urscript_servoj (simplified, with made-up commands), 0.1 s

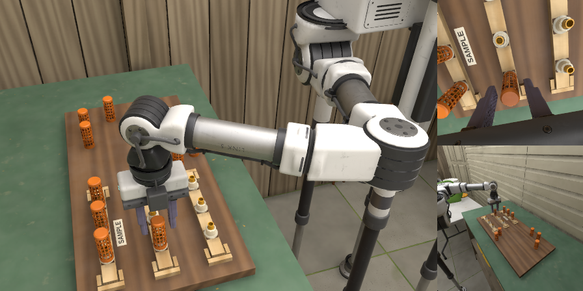R joints -83 94 85 112 84 93 59, 650 202 98, 0 0 -100, -100 -1 0, 41. Torso joints 628. Base. Camera 708 753 702, -24 -75 -62, -95 30 0
servoj([-1.4402, 1.6487, 1.4858, 1.9604, 1.4701, 1.6206, 1.0369])
rq_move(159)
set_torso([0.628])
set_base([0.000, 0.000, 0.0000])

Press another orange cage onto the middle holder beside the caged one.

servoj([-1.4399, 1.6485, 1.4860, 1.9591, 1.4698, 1.6207, 1.0377])
set_base([0.000, 0.000, 0.0001])
